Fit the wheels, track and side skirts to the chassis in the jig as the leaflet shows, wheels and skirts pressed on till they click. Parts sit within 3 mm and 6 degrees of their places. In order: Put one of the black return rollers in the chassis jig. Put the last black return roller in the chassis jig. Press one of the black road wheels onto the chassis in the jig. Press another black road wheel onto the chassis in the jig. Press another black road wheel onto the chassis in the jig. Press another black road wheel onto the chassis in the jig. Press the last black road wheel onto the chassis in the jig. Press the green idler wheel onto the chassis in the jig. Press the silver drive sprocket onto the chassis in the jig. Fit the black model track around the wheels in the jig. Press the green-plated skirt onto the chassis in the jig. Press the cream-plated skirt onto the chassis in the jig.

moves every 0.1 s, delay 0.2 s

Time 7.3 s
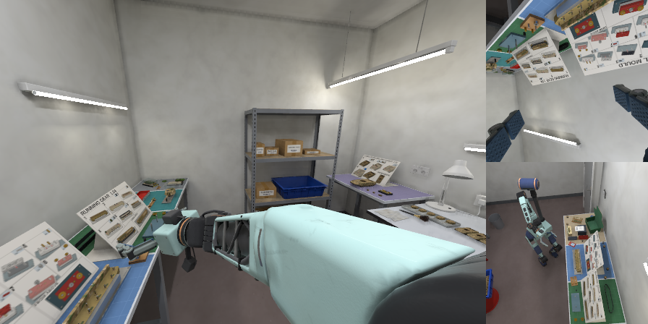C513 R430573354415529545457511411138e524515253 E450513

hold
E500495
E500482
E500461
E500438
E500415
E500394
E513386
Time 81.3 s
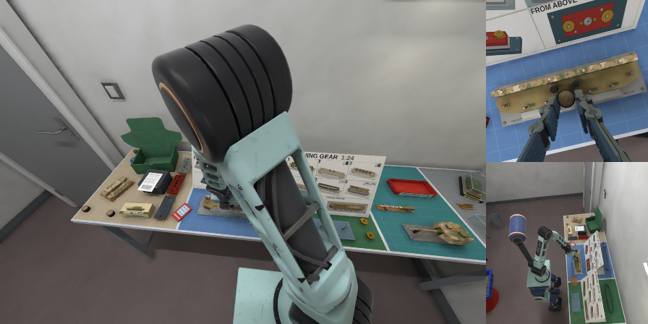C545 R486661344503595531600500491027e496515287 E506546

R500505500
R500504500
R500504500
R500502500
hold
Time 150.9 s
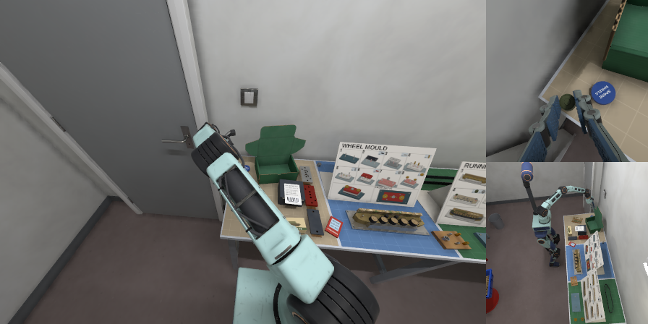C545 R488660425540584537567501425024e484568325 E506546

R518475453494490504500
R530480453494489504500
R538484454493489504500
R542486458493489503500
R547489463493489503500
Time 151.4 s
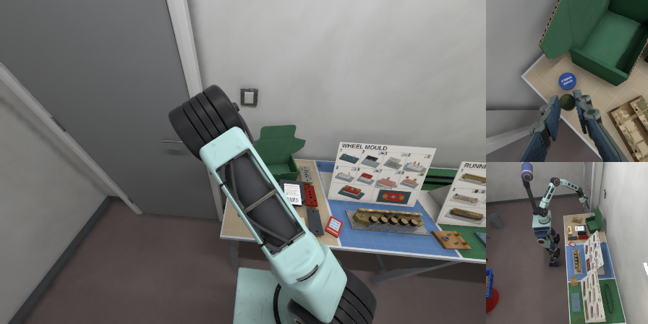C545 R495645400527589537580501440024e487534307 E506546

R550491468493488503500
R554494474494488502500
R558496479495488502500
R558498483495488502500
R559499484495488502500
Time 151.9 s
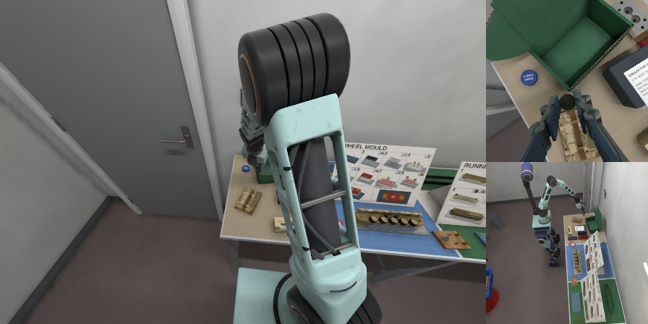C545 R522641382515593533592500460024e513514299 E506546

R559500484495489501500
R559500483495489501500
R558501481495489502500
R558502480497489502500
R558502479499490501500
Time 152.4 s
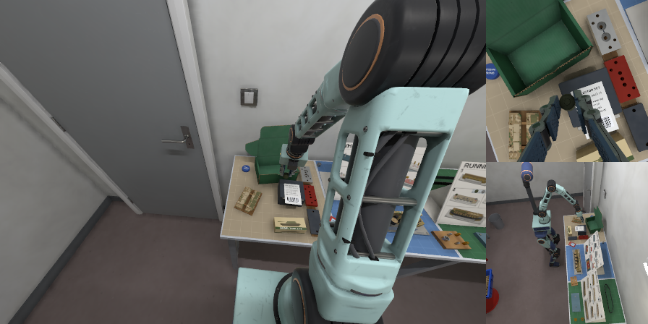C545 R554640373506596527598499481024e540508296 E506546

R556503478502491500500
R555505476504491500500
R555506474505492501500
R556506473506492501500
R554506472506492500500
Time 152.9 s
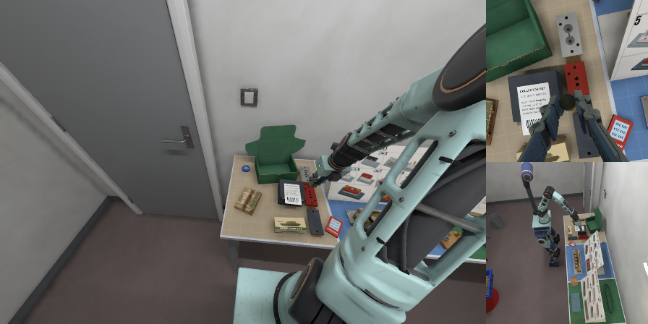C545 R585642361500596529600501500024e563509289 E506546

R553507471506493500500
R553508471506493500500
R554508471506492500500
R551510473506492500500
R544515477508495500500
